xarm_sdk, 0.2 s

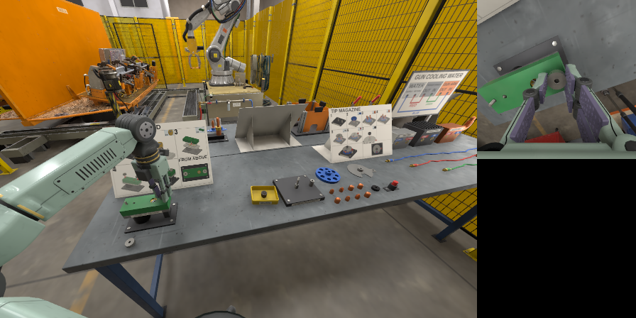R 685 133 118, 0 0 -100, -45 -89 0, 25. Base. Camera 241 -23 534, 79 -22 -57, -26 -96 0
arm.set_servo_cartesian([684.6, 132.6, 117.9, -179.8, 0.1, -26.7])
arm.set_gripper_position(177)
base.move(0.0, 0.0, 0.0)

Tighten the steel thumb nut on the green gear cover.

arm.set_servo_cartesian([684.4, 132.4, 118.0, -179.8, 0.1, -58.2])
arm.set_gripper_position(136)
